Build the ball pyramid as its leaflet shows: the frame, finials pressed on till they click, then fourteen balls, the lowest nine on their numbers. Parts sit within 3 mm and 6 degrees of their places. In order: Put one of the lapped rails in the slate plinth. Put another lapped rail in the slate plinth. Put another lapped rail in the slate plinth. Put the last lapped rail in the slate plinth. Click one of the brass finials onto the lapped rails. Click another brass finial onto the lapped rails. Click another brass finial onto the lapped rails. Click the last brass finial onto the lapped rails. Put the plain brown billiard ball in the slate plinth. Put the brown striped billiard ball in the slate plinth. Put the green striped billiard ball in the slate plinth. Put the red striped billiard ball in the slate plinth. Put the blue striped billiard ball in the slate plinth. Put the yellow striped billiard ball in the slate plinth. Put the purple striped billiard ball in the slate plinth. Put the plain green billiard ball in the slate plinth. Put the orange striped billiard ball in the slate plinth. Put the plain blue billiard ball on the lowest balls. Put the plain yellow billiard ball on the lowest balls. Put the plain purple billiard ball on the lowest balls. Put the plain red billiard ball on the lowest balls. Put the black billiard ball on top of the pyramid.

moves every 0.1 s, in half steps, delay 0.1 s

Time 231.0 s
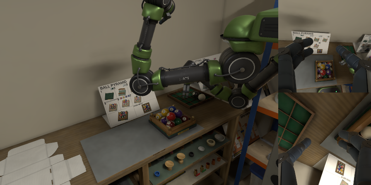C525 R575648545494600506469504405057t500462646i512537646m488537647e639634487 L517519481474553581592489537048t500533645i512468647m488468646e498575434

R578498606497510497500
R578500606497508497500
R578498608497508497500
R578498608497508497500
R578498608495508496500
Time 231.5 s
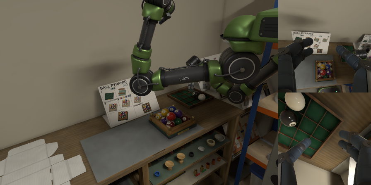C525 R592648569497600503463502407057t500462646i512537646m488537647e644632498 L517519481474553581592489537048t500533645i512468647m488468646e498575433

R576504605497508497500
R568528593497508497500
R558554575498506499500
R536576545
R518580520
